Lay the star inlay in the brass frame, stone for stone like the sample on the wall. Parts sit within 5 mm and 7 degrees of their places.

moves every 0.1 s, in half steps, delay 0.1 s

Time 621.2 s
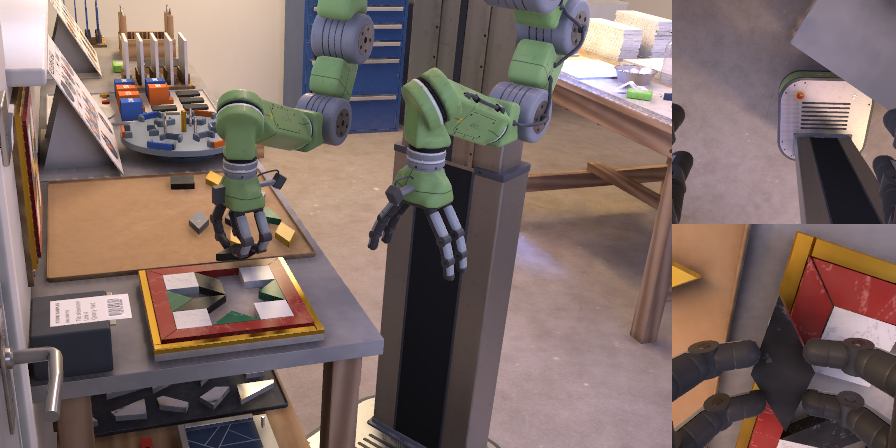C523 R465659571500600501559501419024t519479630i518519631m482519631r482480631e499614639 L539638535500600500425500566126t518574647i518426647m482426647r482574647e586594593

R529502412498492500500
R523506428498494499500
R516508450496496499500
R509508471496496499500
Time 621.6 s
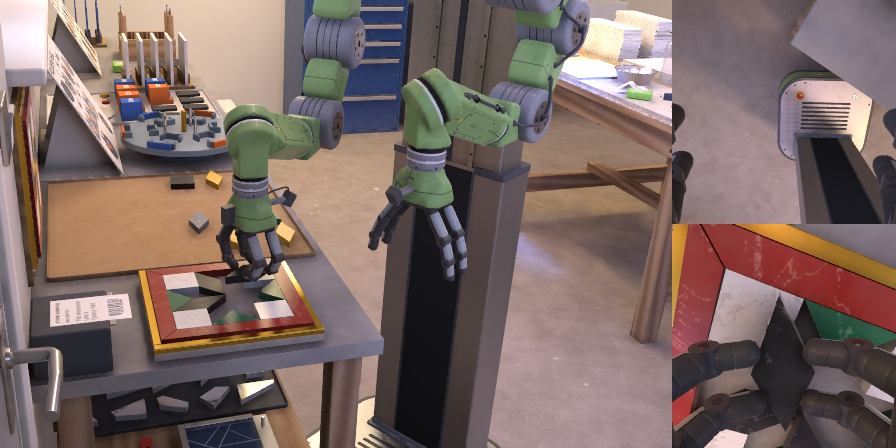C523 R470660554500600501563501423024t519479630i518519631m482519631r482480631e496612625 L539638535500600500425500566126t518574647i518426647m482426647r482574647e586594593

R503504489
hold
hold
hold
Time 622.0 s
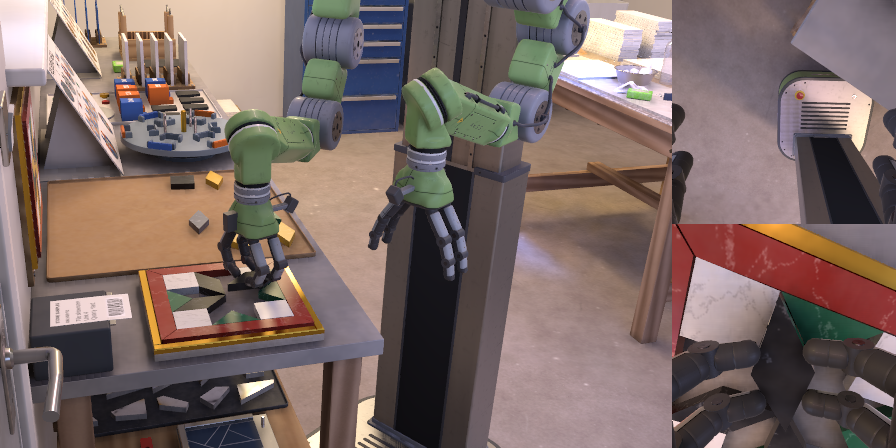C523 R471661551500600500564500423024t519479630i518519631m482519631r482480631e495612623 L539638535500600500425500566126t518574647i518426647m482426647r482574647e586594593

hold
hold
hold
R499498502
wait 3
R502500501502502500500
R502502501
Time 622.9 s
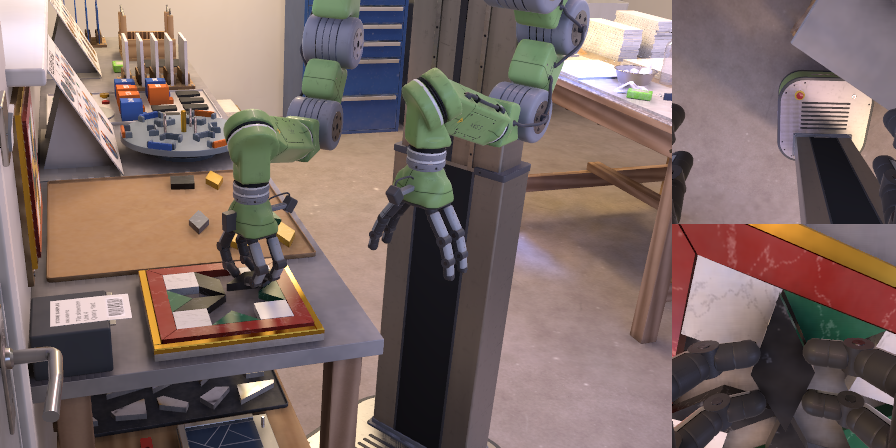C523 R471661551500600500564500423024t519479630i518519631m482519631r482480631e495612623 L539638535500600500425500566126t518574647i518426647m482426647r482574647e586594593

R500506500500502500500
R500510502
R500512502
R500514502
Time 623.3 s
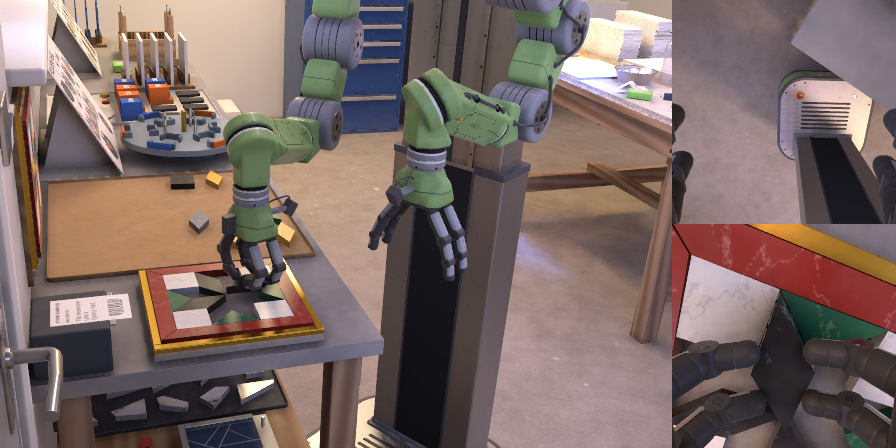C523 R471663551500600500563500423024t519479630i518519631m482519631r482480631e495612623 L539638535500600500425500566126t518574647i518426647m482426647r482574647e586594593

R500510502
R502506501t500506497i500491496m500491496r500510495
Rt500502499i500497499m500497499r500504499
Rt500499500i500501500m500501500r500499500
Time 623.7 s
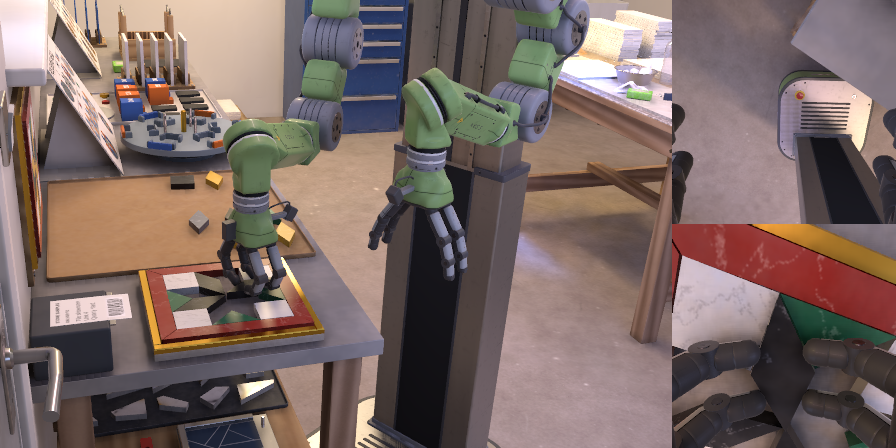C523 R471665551501600500563500422024t519479630i518519631m482519631r482480631e495612623 L539638535500600500425500566126t518574647i518426647m482426647r482574647e586594593

Rt500498500
Rt500497500i500503500m500503500r500497500
Rt500497500i500504500m500505500r500496500
Rm500504500
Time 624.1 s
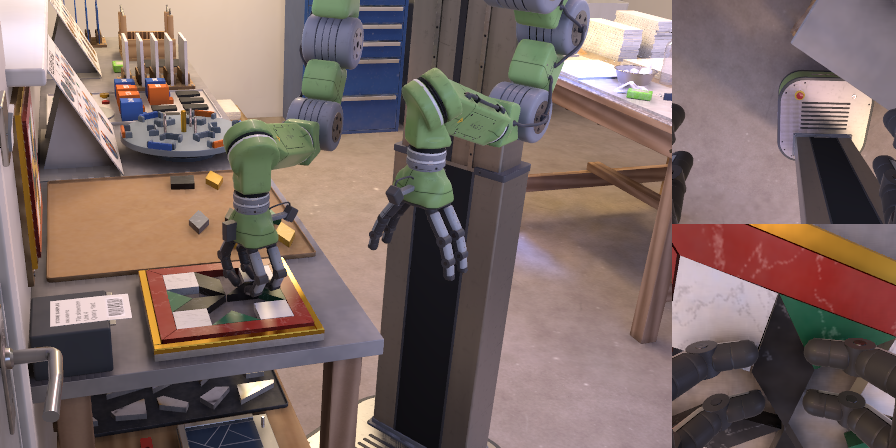C523 R471665551500600500563500423028t519477630i518521631m482521631r482478631e495612623 L539638535500600500425500566126t518574647i518426647m482426647r482574647e586594593

Rt500500501
hold
Rr500500499
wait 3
R499490504
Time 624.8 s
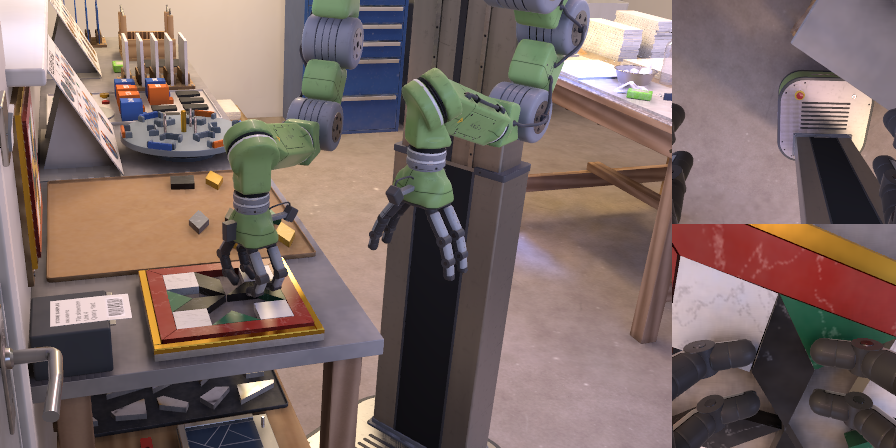C523 R471665551500600500563500423031t519476631i518524631m482524631r482476630e495612623 L539638535500600500425500566126t518574647i518426647m482426647r482574647e586594593

R500482506
R498478517500498500500
R494482534500494500500t500498500i500502500m500502500r500498501
R490490558500490500500
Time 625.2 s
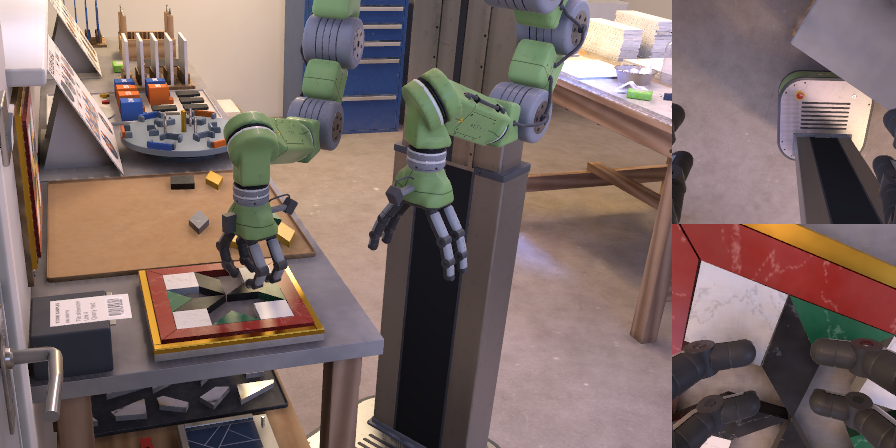C523 R471662553500600500564500423031t519476631i518524631m482524631r482476630e495612624 L539638535500600500425500566126t518574647i518426647m482426647r482574647e586594593

R485496578500484500500r500499500
R479498594500482500500
R475500605500480502500
R472500608502478501500
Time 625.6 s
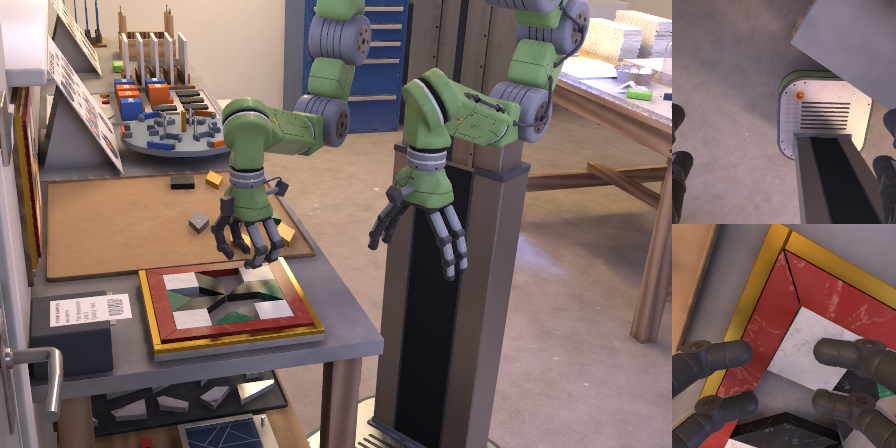C523 R467661570500600500573499431035t519474631i518525631m482526631r482475631e498614636 L539638535500600500425500566126t518574647i518426647m482426647r482574647e586594593

R468500607502478500500
R465500606502480500500
R461500605502480501500
R457502604502478501500
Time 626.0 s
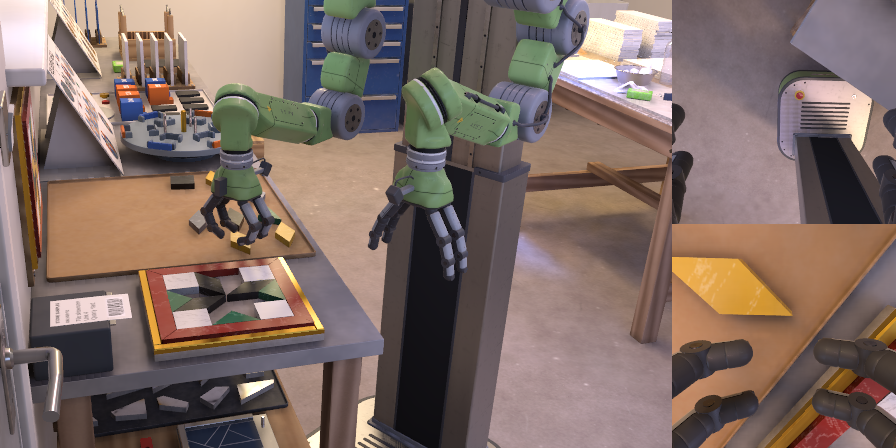C523 R460661593501600500582499443035t519474631i518525631m482526631r482475631e506614651 L539638535500600500425500566126t518574647i518426647m482426647r482574647e586594593

R454502603502478501500
R452500601500478502500
R452500601500478502500
R452500603502478501500
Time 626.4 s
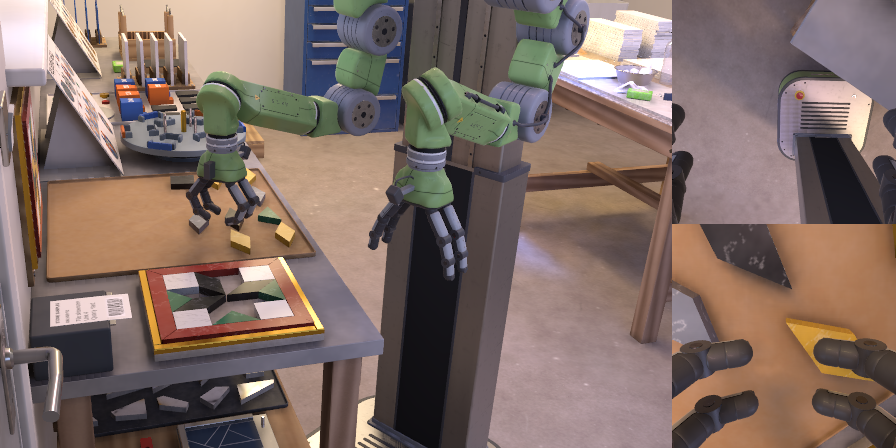C523 R450661615500600499591499458035t519474631i518525631m482526631r482475631e513613655 L539638535500600500425500566126t518574647i518426647m482426647r482574647e586594593

R457500604502480501500
R468502607502480500500
R476500609502478501500
R488500613502478501500
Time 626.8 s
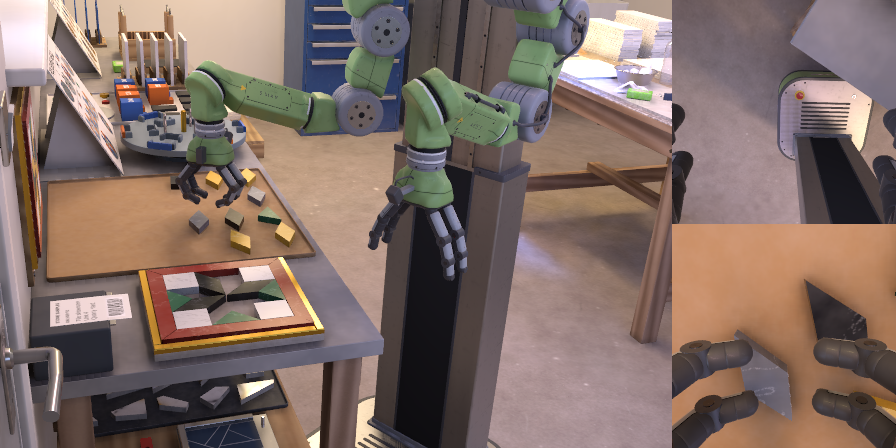C523 R442661637501600499596499472035t519474631i518525631m482526631r482475631e516611651 L539638535500600500425500566126t518574647i518426647m482426647r482574647e586594593

R498500614502478501500
R512500611502478501500
R526502609504478499500
R534500609504480499500
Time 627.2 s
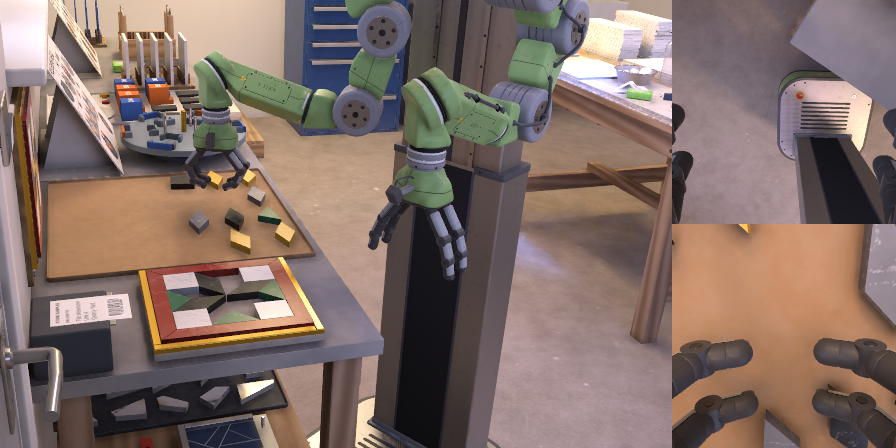C523 R443661660500600499599500488035t519474631i518525631m482526631r482475631e517610646 L539638535500600500425500566126t518574647i518426647m482426647r482574647e586594593

R536500606502480501500
R536502606502478501500
R533504603502478500500
R530510591502482500500
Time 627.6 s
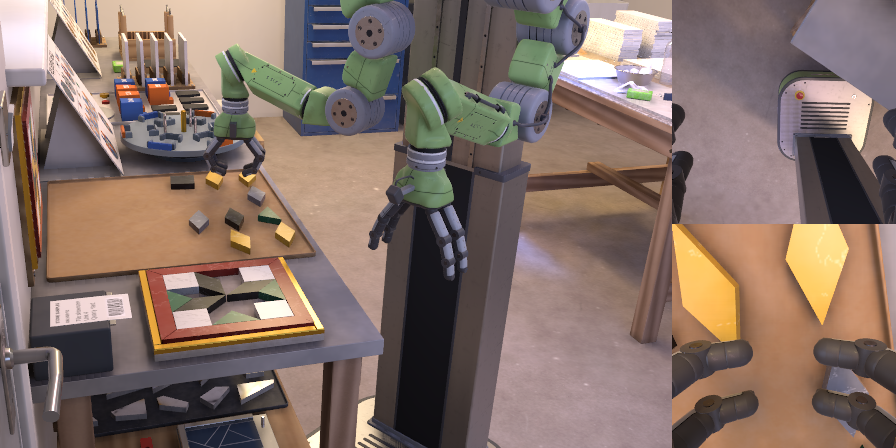C523 R450661683499600499600501504035t519474631i518525631m482526631r482475631e515609642 L539638535500600500425500566126t518574647i518426647m482426647r482574647e586594593

R524516576502486500500
R516518554502490500500
R509514535504494499500
R506508515
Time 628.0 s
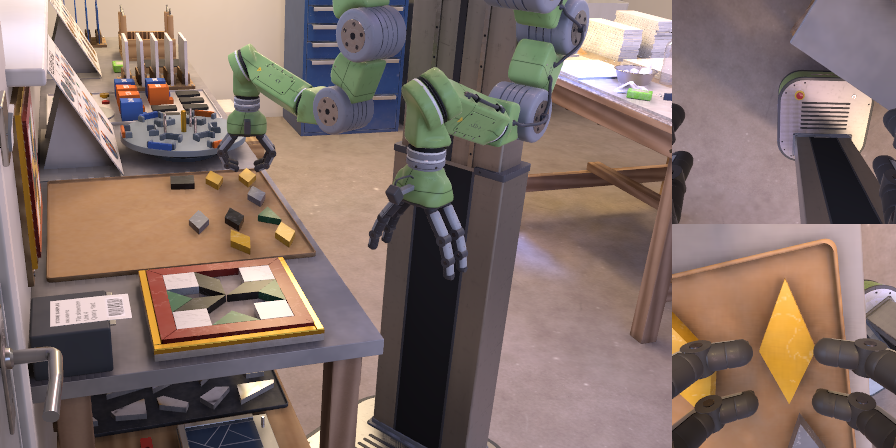C523 R455664697500600499599501513035t519474631i518525631m482526631r482475631e509609643 L539638536500600500425500566126t518574647i518426647m482426647r482574647e586594593

R501502506502498500500
R500500500
hold
hold
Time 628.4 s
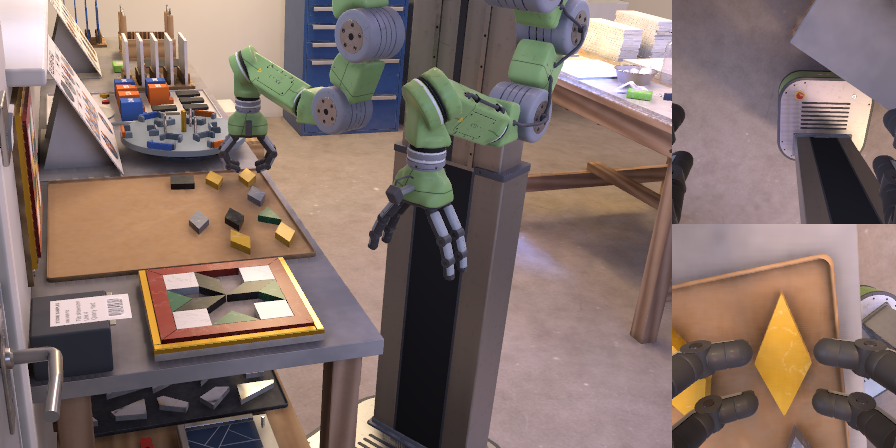C523 R455665698500600500599500515035t519474631i518525631m482526631r482475631e509609644 L539638535500600500425500566126t518574647i518426647m482426647r482574647e586594593

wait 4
R501506498
R501514498
R502518500
R502516500
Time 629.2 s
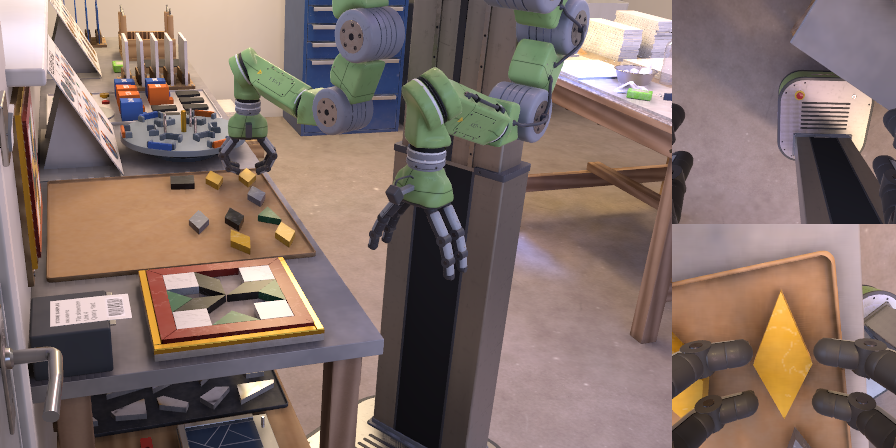C523 R455667698500600500599500514035t519474631i518525631m482526631r482475631e509610643 L539638535500600500425500566126t518574647i518426647m482426647r482574647e586594593

R502510500
R500504500
hold
hold
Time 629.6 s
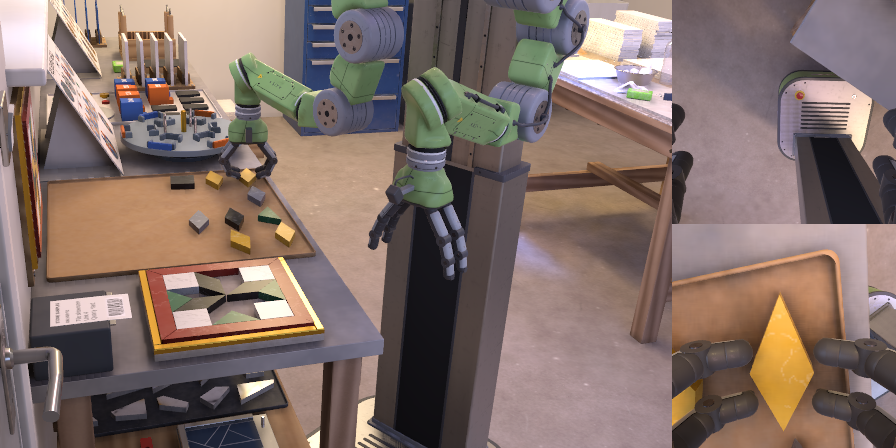C523 R455669698500600500599500514035t519474631i518525631m482526631r482475631e509610643 L539638536500600500425500566126t518574647i518426647m482426647r482574647e586594593

Rt500504500i500497500m500497500r500503500
Rt500506500i500495500m500495500r500505500
Ri500495500m500495500
Ri500495500m500495500r500505500
Rt500497500i500495500m500495500r500505500
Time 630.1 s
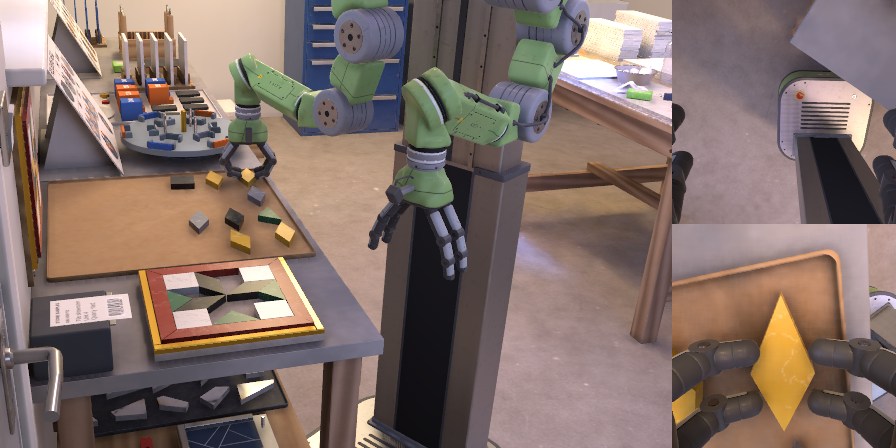C523 R455669698500600500599500514026t519479631i518522631m482522631r482479631e509610643 L539638535500600500425500566126t518574647i518426647m482426647r482574647e586594593

Ri500498500m500495500r500505500
Rt500499499m500499499r500501499
Rt500504498i500494497m500494497r500506497
Rt500508497i500489494m500490494r500511494
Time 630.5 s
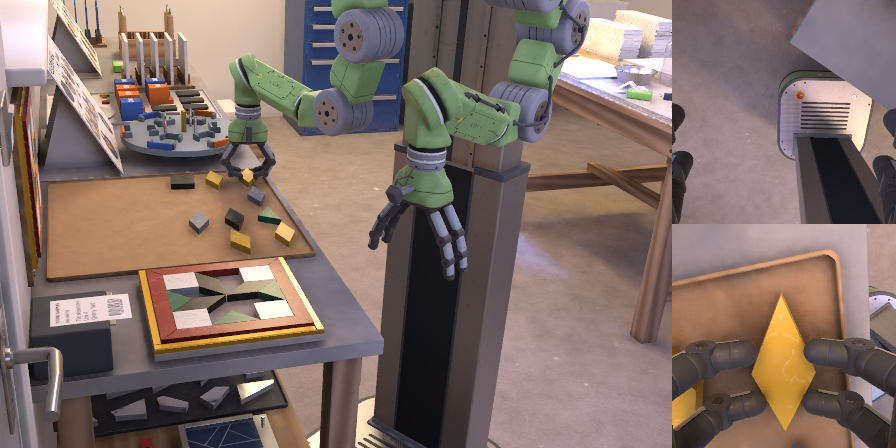C523 R455669698500600500599500514026t519478631i518520631m482519631r482480631e509610643 L539638535500600500425500566126t518574647i518426647m482426647r482574647e586594593

Rt500508496i500487493m500487493r500514493
hold
R500492500
R500480500
R499464496500502500500
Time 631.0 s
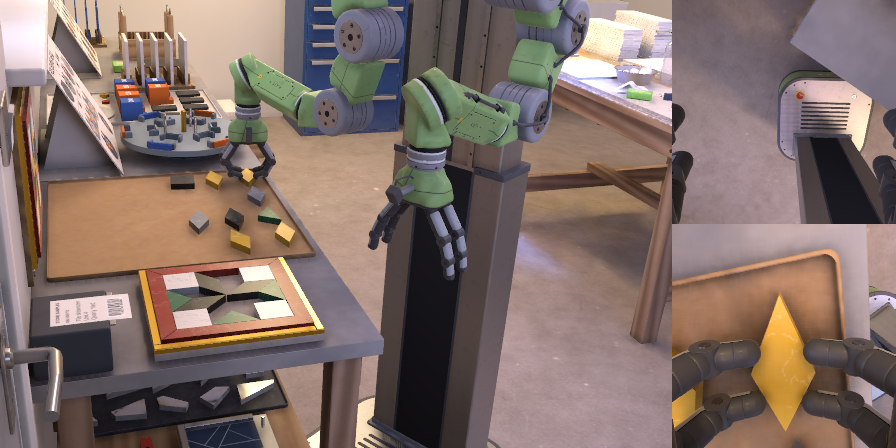C523 R455669698500600500599500514024t519479630i518519631m482519631r482480631e509610643 L539638535500600500425500566126t518574647i518426647m482426647r482574647e586594593

R498454490
R493458473
R486470452500502500500
R476486430
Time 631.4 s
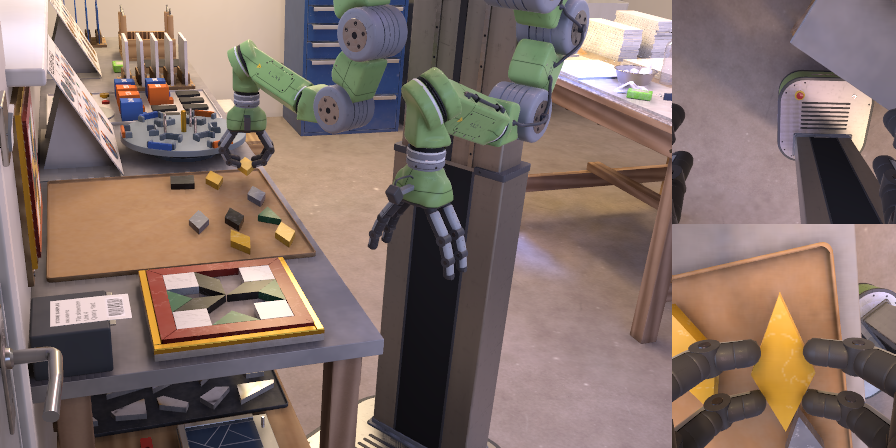C523 R454660695500600500599500514024t519479630i518519631m482519631r482480631e510608643 L539638536500600500425500566126t518574647i518426647m482426647r482574647e586594593

R467496413498504500500
R463500402498506500500
R462500398498506500500
R459500395498504500500
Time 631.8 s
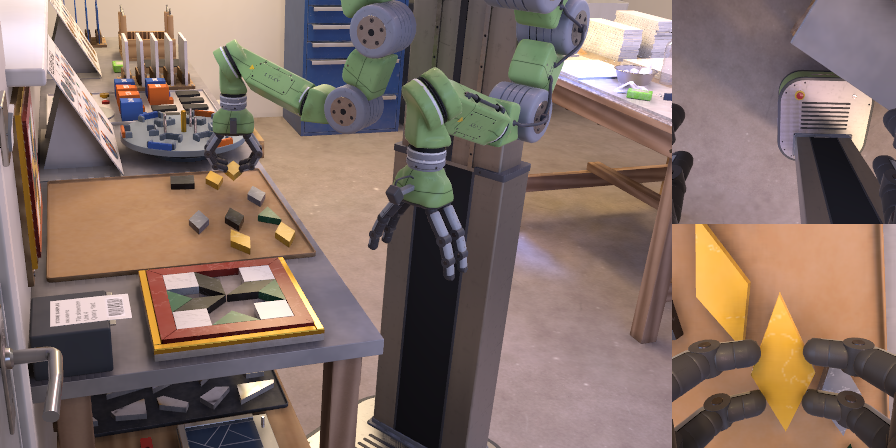C523 R448659678500600501599500510024t519479630i518519631m482519631r482480631e515608643 L539638535500600500425500566126t518574647i518426647m482426647r482574647e586594593

R461500395498504500500
R472500392498506500500
R486500390498506500500
R500498388498504500500
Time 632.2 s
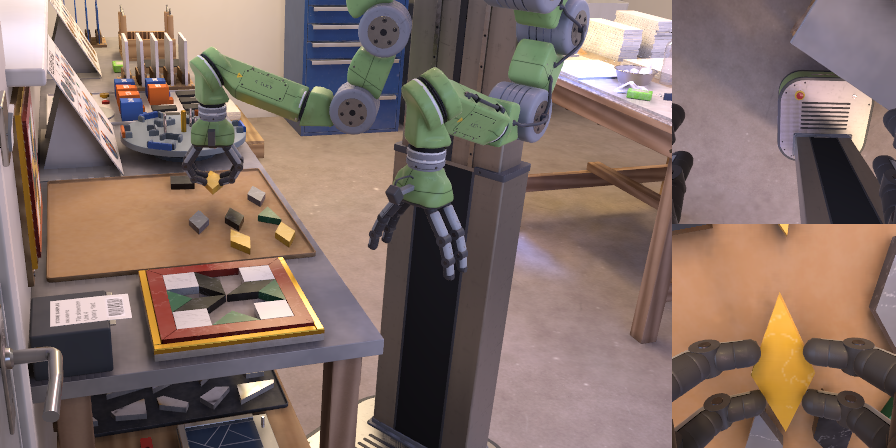C523 R440659655500600501600500507024t519479630i518519631m482519631r482480631e515609647 L539638535500600500425500566126t518574647i518426647m482426647r482574647e586594593

R510498388496504501500
R524500391496506501500
R532498393498506500500
R539500395498506500500
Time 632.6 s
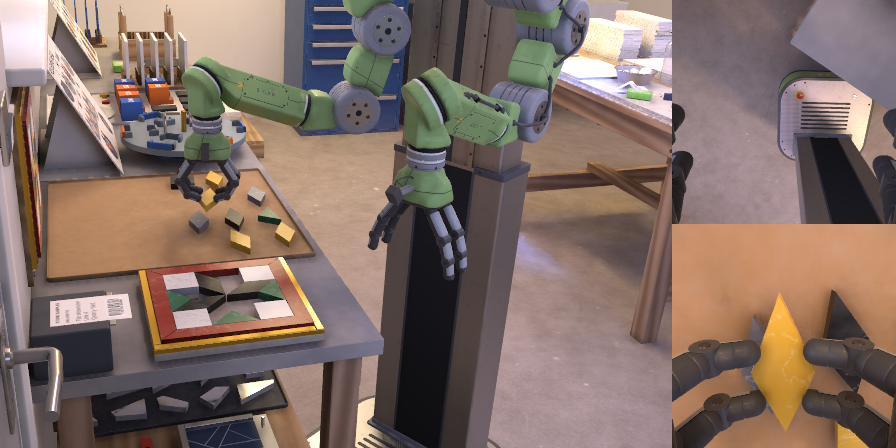C523 R443659628500600501600500503024t519479630i518519631m482519631r482480631e514611652 L539638535500600500425500566126t518574647i518426647m482426647r482574647e586594593

R539500395
R541500394498504499500
R539498395498506499500
R537498394498506499500
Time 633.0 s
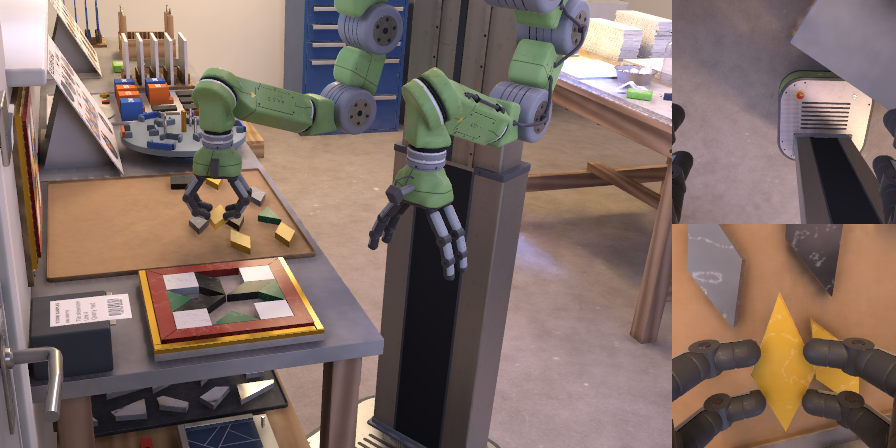C523 R450659609500600501600500500024t519479630i518519631m482519631r482480631e510612653 L539638535500600500425500566126t518574647i518426647m482426647r482574647e586594593

R534500392498504499500
R530500391498504499500
R527498390498506499500
R524496391496506499500
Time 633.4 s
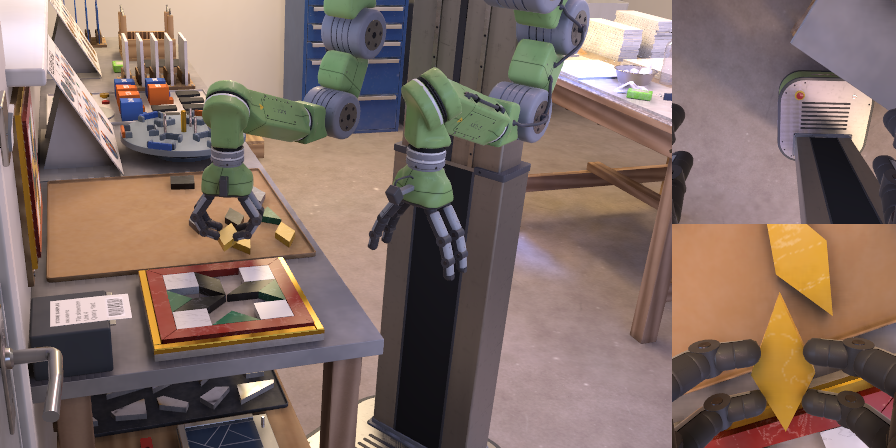C523 R458659583500600501600500496024t519479630i518519631m482519631r482480631e500613642 L539638535500600500425500566126t518574647i518426647m482426647r482574647e586594593

R520498394498504499500
R515502405498504500500
R509504423498504500500
R507508447
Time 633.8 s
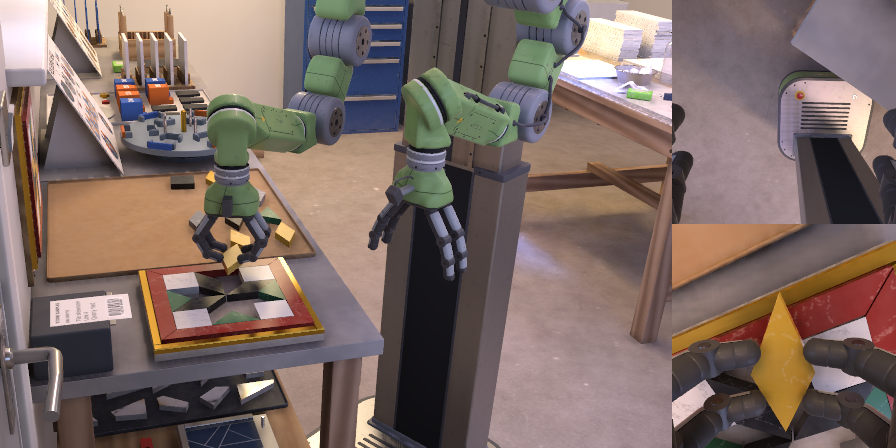C523 R462659564500600501600500493024t519479630i518519631m482519631r482480631e495612631 L539638535500600500425500566126t518574647i518426647m482426647r482574647e586594593

R504508468
R501506487
hold
R500498502
